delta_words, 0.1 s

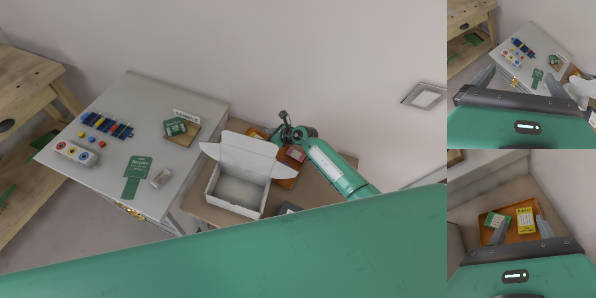R 177 762 554, -56 67 48, 66 1 75, 64. L -541 331 191, -4 64 76, 99 -9 13, 110. Base. Head -11 57. Camera 837, 0 84 54, 100 0 0

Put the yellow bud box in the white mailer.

R right 1 down 10 away 3 tipaway 0 L right 0 tipaway 0 B500500500 E500500
